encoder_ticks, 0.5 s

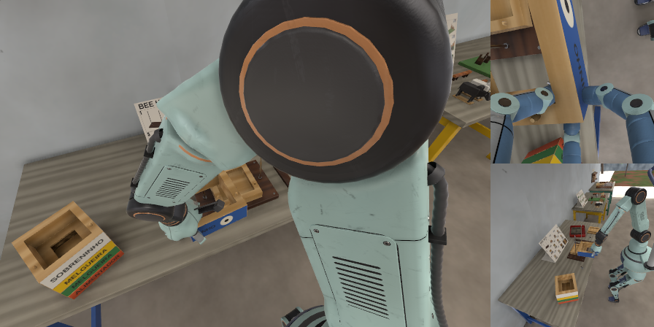R joints -28 12 127 -34 34 -77, 362 124 951, 18 -19 -96, -65 72 -26, 22, tips 0 -21 147, 16 9 145, -16 9 145. Torso joints 272. Base. Camera 40 167 1521, 57 -37 -74, -54 -84 0
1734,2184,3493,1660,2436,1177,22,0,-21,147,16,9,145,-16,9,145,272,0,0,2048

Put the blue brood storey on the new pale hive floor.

1942,2233,3510,1596,2330,1113,8,0,9,128,-13,-8,124,12,-10,125,272,0,0,2048
